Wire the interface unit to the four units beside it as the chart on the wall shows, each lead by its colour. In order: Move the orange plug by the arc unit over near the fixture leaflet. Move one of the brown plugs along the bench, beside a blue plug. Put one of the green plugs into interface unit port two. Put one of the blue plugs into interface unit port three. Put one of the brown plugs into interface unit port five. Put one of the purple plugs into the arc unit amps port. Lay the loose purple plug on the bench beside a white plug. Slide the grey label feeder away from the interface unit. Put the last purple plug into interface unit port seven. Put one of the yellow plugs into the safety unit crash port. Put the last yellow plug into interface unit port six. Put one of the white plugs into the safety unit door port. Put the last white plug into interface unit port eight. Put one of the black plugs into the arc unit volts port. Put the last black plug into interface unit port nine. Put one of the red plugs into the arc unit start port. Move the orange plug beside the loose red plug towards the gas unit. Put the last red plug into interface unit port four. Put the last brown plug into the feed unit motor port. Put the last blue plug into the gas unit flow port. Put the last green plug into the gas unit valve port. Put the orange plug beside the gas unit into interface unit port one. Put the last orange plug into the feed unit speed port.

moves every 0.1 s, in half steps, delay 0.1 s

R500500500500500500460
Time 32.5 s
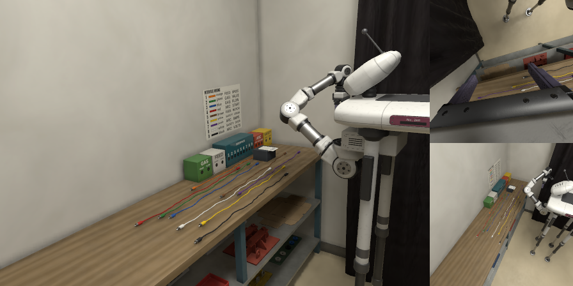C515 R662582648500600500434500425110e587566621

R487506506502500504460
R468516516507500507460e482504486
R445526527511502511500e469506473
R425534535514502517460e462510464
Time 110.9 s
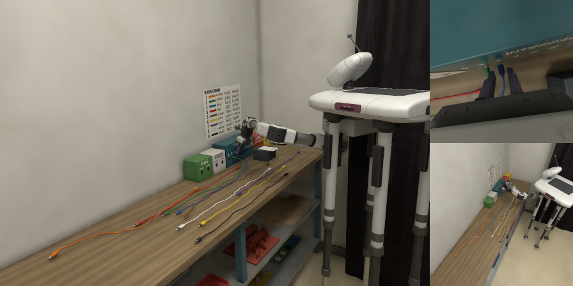C515 R530646728467590527564501577026e572593624

R534480482500538500500
R536486482500538500500
R536490484500540500500
R536494484500540498500
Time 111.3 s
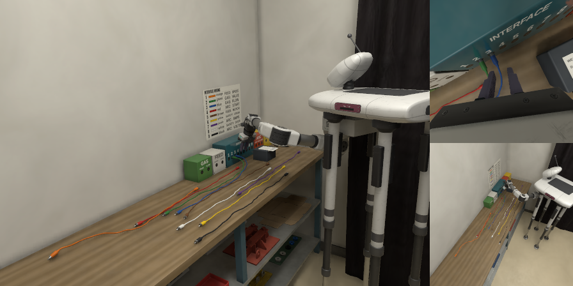C515 R537641724476590535583501556026e575594616

R534498484500540498500
R534498484500540500500
R534500484500538500500
R532500484500538498500
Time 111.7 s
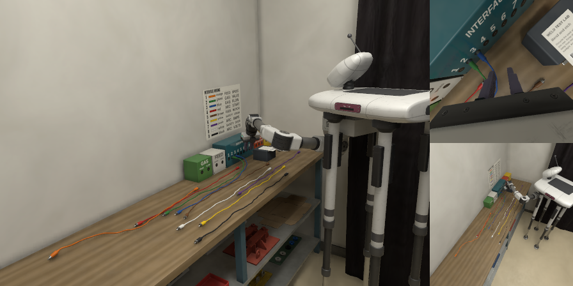C515 R545640721487590541596500530026e576599610

R535500486500540498500
R535500486500540500500
R534500484500538500500
R532502484498538500500
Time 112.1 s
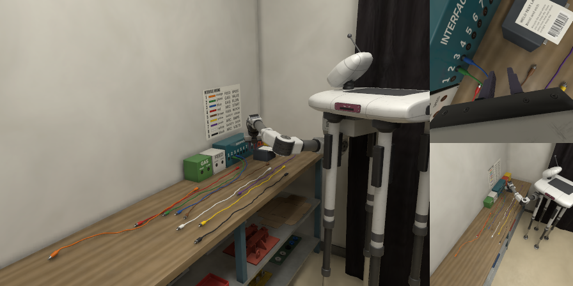C515 R552640718499590543600500501026e576604607

R534502484500540498500
R534502484500540498500
R534504484500540500500
R536508484500540500500
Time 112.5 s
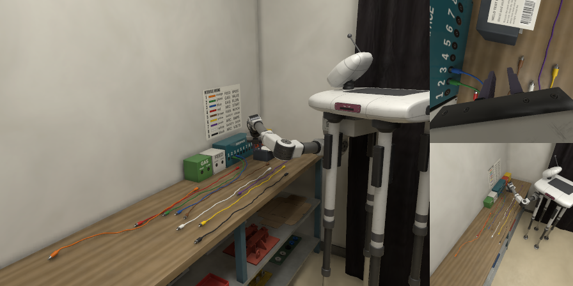C515 R559641714512591541596500472026e577609605

R536510484500538500500
R534518484498538500500
R532524484498538498500
R523530489500532498500
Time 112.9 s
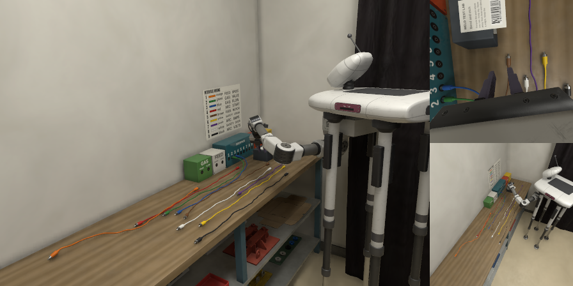C515 R567643710522591536584501446026e576613605

R513532494500524500500
R506528497500514500500
R502522500500506500500
R498514500
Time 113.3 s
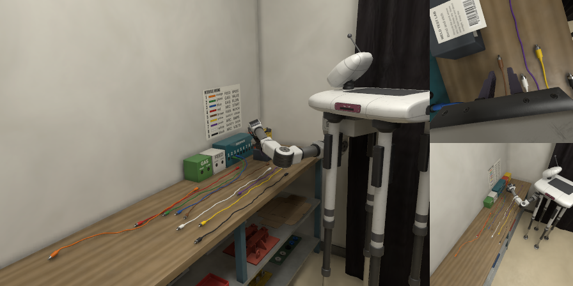C515 R570650709529591531573500431026e576619606

R500506500
R500502500
hold
hold
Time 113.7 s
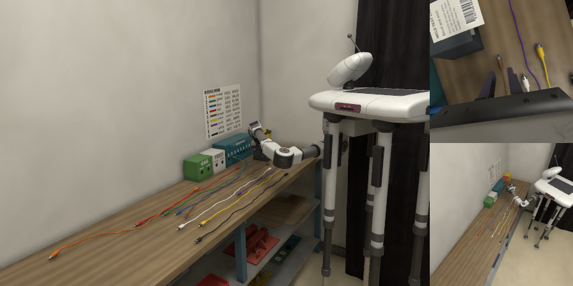C515 R570651709529591531572500431026e576619606

R507510509
R514524518
R519540524
R517548524500498500500
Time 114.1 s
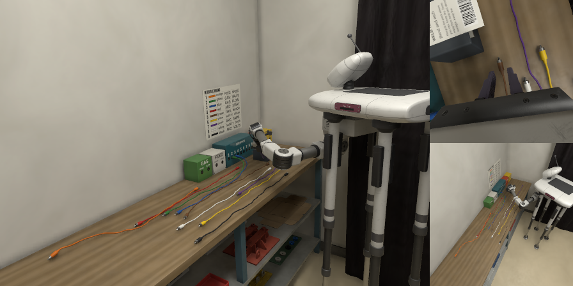C515 R573656712529591531572500431026e575622607

R512548517
R507540509
R502528504
R500518500
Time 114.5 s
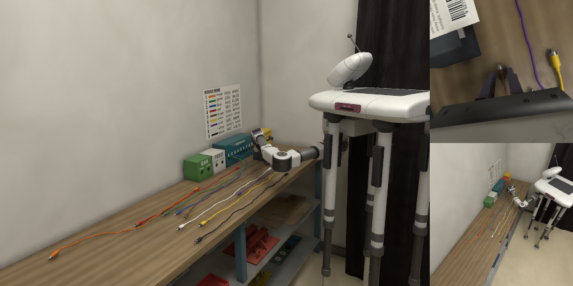C515 R575664715529591531573500432026e575625608

R500512500
R500506500
hold
hold
R500504500500500500474
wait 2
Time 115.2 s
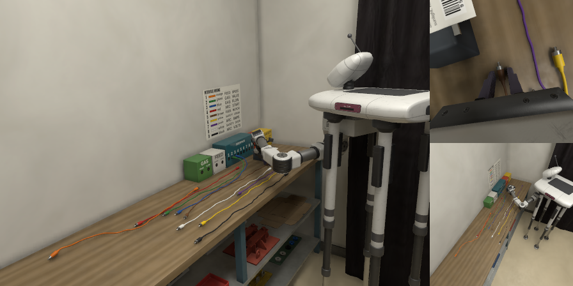C515 R575666715529591531573500432026e575626608

hold
hold
hold
R498490502
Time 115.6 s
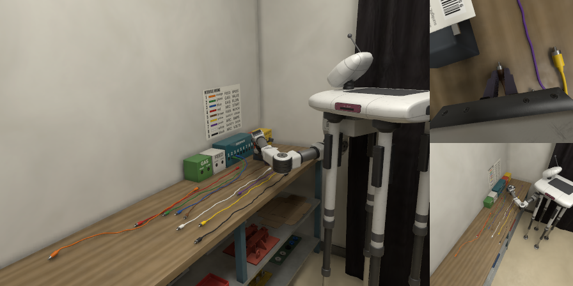C515 R575666714529591531573500432013e575626608

R496468504
R496450504500492500500
R494448505500478500500
R494454505500468500500
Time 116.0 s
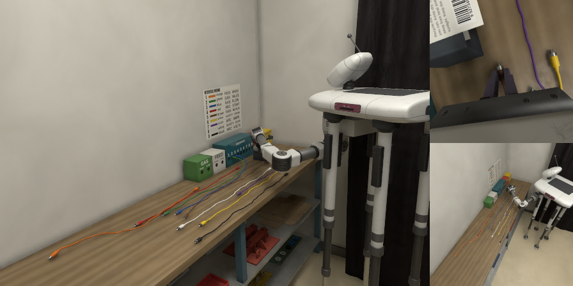C515 R574660715528591531574500433013e574623609

R493458507500464500500
R491462509500462500500
R487464510500462500500
R485468512500462500500
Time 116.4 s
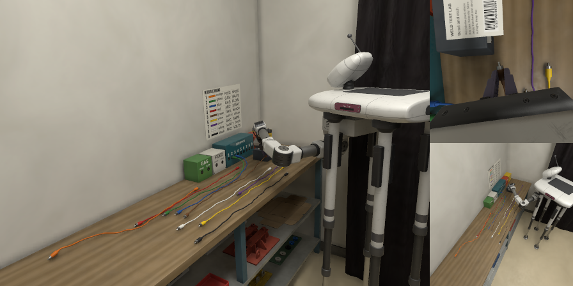C515 R573651717519591537589500454013e575616607

R483472514500462500500
R482474516500462500500
R480478516502464500500
R478482519502464502500
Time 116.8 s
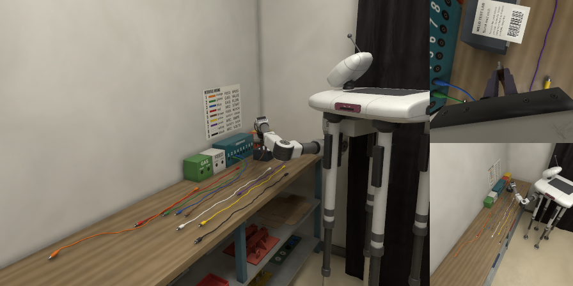C515 R569644719508591541598500481013e576609607

R476486521500462502500
R476490521500462500500
R474494521500462500500
R474496521500462500500
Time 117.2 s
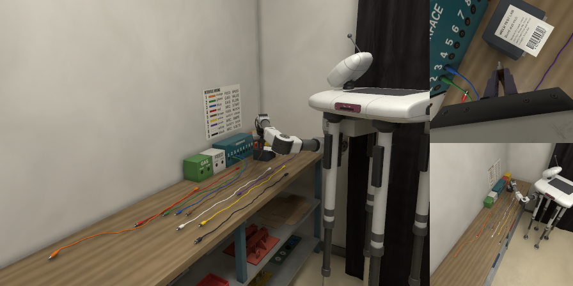C515 R564641724496591542600500508013e575602609

R472498523500462500500
R472500523500462500500
R474502523500462502500
R474504523500464502500
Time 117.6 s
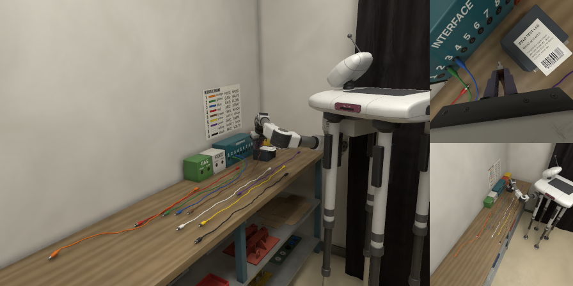C515 R558641729484591539592500539013e574594617

R472506523500464500500
R471508524500462500500
R471512524500462500500
R472518523500462502500
